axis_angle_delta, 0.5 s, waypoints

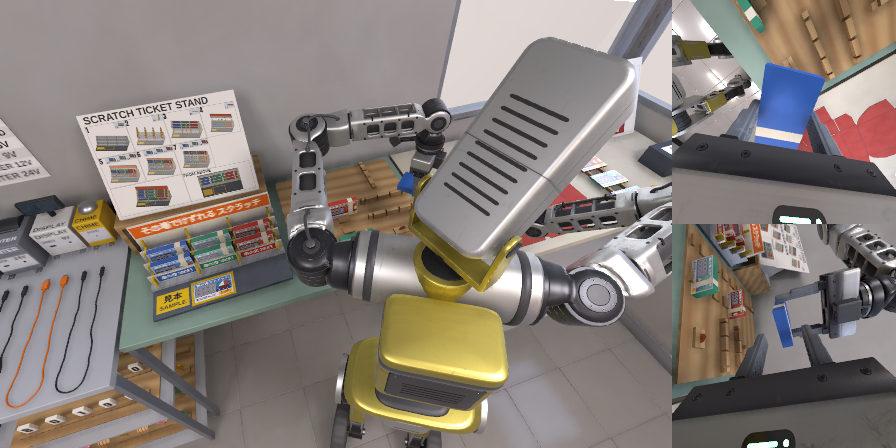R 394 -57 234, 29 96 0, 0 0 100, 48. L 421 25 240, 1 0 -100, 96 -29 1, 63. Base. Camera -286 97 852, 64 16 -75, 20 -98 -3

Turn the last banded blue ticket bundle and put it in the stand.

right position: 1.3 3.8 0.0; rotation: -0.27 -0.87 -0.42 0.1; gripper: 0.8
left position: 0.0 0.0 0.0; gripper: 5.3
